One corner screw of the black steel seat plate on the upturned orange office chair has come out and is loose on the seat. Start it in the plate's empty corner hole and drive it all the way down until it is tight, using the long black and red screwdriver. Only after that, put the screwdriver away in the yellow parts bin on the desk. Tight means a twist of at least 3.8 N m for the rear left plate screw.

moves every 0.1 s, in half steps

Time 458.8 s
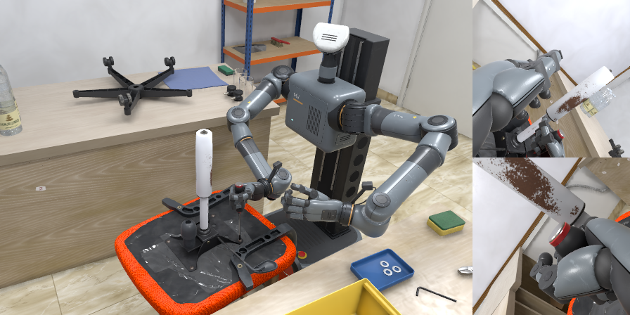C532 R507691478476498403403504524000t538558605i524537563m506535563r487535557e505677595 L547664468446500584584500554000t566405580i527419605m506415611r484421605e651632496

Ri501513498
R502508502498524484500
Ri501513499m500515500r499508494
Rm500515501
R502508502498526484500
R498508504498536484500i501514499m500516501r499508494e549508463
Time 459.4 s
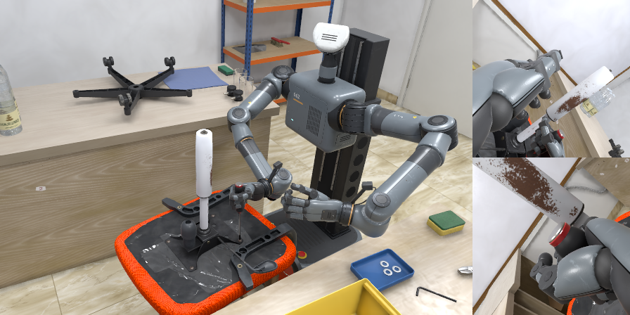C532 R507691478475498403403504525000t538558605i524537563m506535563r487536557e506677595 L547664468446500584584500554000t566405580i527419605m506415611r484421605e651632496

R495508505496544481500i501514500m500516502r499508495e558500452
R498508504496540481500i501513498
Ri501513498m500516500r499509498
hold
Rr499510499
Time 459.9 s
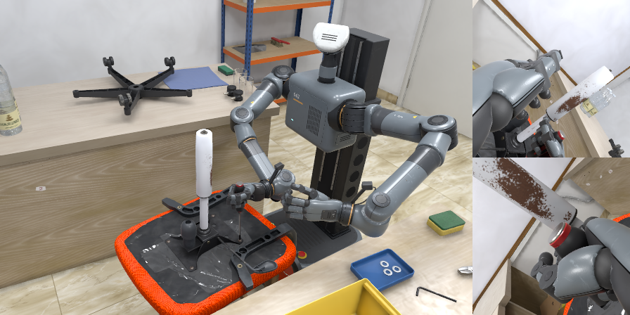C532 R505691479466499406406506534000t537559605i524538566m506538569r487535555e508675592 L546664468446500584584500554000t566405580i527419605m506415611r484421605e651632496

R504506500495526487500
R500506504495536487500m500513497e553504464
R495506505495542487500m500513496r499510499
R498506504495538487500e559502461
Ri501514498r499511501
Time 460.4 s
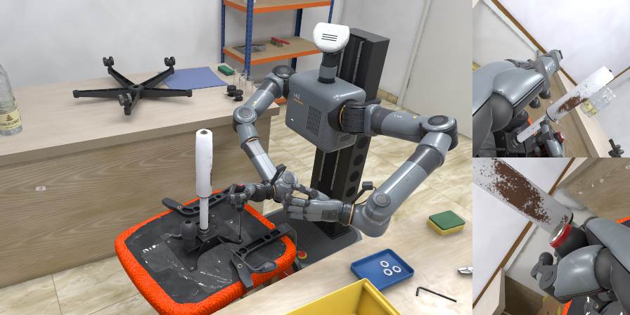C532 R504691480459500409409506541000t537559605i524538566m506538569r487534555e511674589 L547664468446500584584500554000t566405580i527419605m506415611r484421605e651632496

hold
Rm500513496
R498506502493532487500r499511502
R496506504493540489500e565508461
R493506505493546489500m500513496r499512502e574500454
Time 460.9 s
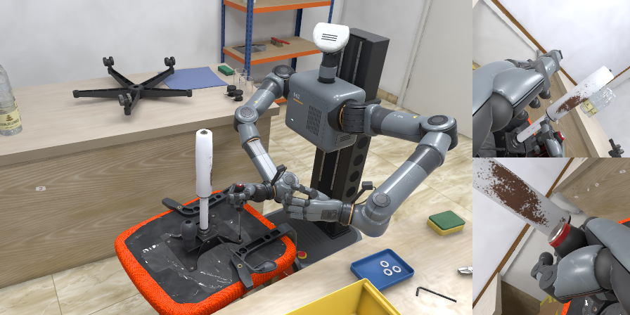C532 R503691480453499412412507547000t537560604i524540567m506539569r487537560e512673588 L547664468446500584584500554000t566405580i527419605m506415611r484421605e651632496

R498506502493540489500
R502506502t500503498i501512497r499509496
hold
Rt500503498m500511495
R504506500495516491500r499507495
